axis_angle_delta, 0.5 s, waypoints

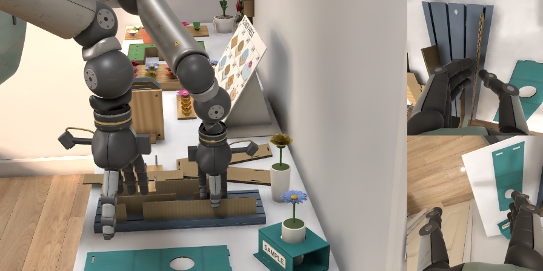R 475 -362 225, 0 0 -100, 0 100 0, 126, tips 0 -75 145, 23 74 147, 0 74 147, -23 74 147. L 583 -22 68, -3 15 -99, 20 -97 -15, 12, tips 0 16 145, 23 -14 147, 0 -14 147, -23 -14 147. Camera 776 -1331 771, -15 91 -39, 99 15 -3

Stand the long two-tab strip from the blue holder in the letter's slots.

right position: 0.0 0.0 0.0; rotation: 0.06 -0.07 -1.00 0.1
left position: 0.0 0.0 -0.2; rotation: -0.32 -0.93 -0.17 0.1; gripper: 0.1; thumb: 0.0 -0.6 0.0; index: 0.0 0.5 0.0; middle: 0.0 0.5 0.0; ring: 0.0 0.5 0.0
